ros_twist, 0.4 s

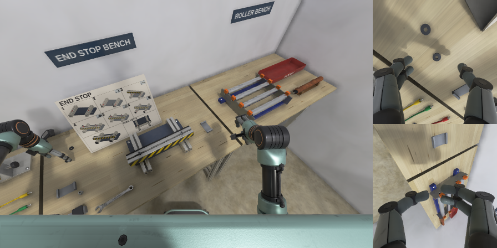R 482 -247 1037, 64 -2 -77, 74 31 60, 20, tips 0 -19 130, 12 18 130, -12 18 131. L 403 635 908, 0 0 -100, -26 -97 0, 92, tips 0 56 149, 12 -53 149, -12 -53 149. Base. Head 0 54. Camera 125 2 1572, 58 0 -81, 0 -100 0

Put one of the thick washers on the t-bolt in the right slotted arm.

right_twist: {linear: {x: 0.000, y: 0.000, z: 0.000}, angular: {x: 0.00, y: 0.00, z: 0.00}}
right_gripper: {position: 0.020}
right_thumb: {thumb_x: 0.000, thumb_y: 0.000, thumb_z: 0.000}
right_index: {index_x: 0.000, index_y: 0.000, index_z: 0.000}
right_middle: {middle_x: 0.000, middle_y: 0.000, middle_z: 0.000}
left_twist: {linear: {x: 0.000, y: 0.000, z: 0.000}, angular: {x: 0.00, y: 0.00, z: 0.00}}
left_gripper: {position: 0.126}
left_thumb: {thumb_x: 0.000, thumb_y: 0.024, thumb_z: -0.008}
left_index: {index_x: 0.000, index_y: -0.025, index_z: -0.003}
left_middle: {middle_x: 0.000, middle_y: -0.025, middle_z: -0.003}
cmd_vel: {linear: {x: 0.000, y: 0.000}, angular: {z: 0.000}}
head: {pan: 0.00, tilt: 0.00}
